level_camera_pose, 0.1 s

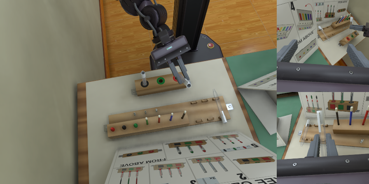R 83 552 287, 40 58 -71, -91 19 -36, 13. L 434 427 382, -61 51 -61, -79 -33 52, 110. Base. Camera 1426, -10 91 41, 99 11 0
R521638322540558429409519464013 L608607345439551439421467552110 B500500500

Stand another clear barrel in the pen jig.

R515635325543545421410516460000 L609607345439551439421467552110
